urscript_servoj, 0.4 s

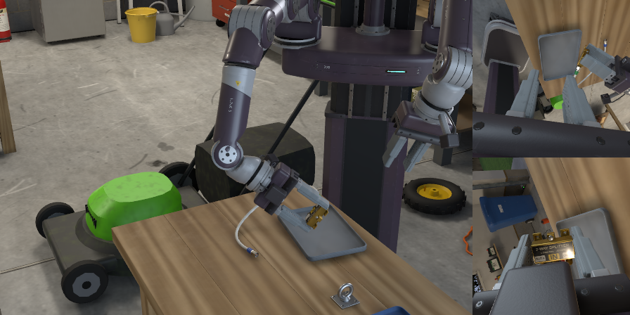R joints 8 79 6 69 -114 -64 109, 521 -71 102, -1 83 -56, 18 -55 -82, 54. L joints -2 52 3 78 -155 -59 3, 523 89 245, -17 -36 -92, 30 -91 30, 34. Torso joints 846. Camera 1724 68 818, -87 -22 -43, -24 97 -2
servoj([0.1445, 1.3823, 0.1081, 1.2021, -1.9857, -1.1111, 1.8992]) # right
rq_move(109) # right
servoj([-0.0382, 0.9109, 0.0461, 1.3594, -2.7038, -1.0371, 0.0488]) # left
rq_move(164) # left
set_torso([0.846])

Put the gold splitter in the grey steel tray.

servoj([0.0196, 1.1798, 0.1979, 1.4222, -1.9499, -0.7279, 1.8017]) # right
rq_move(135) # right
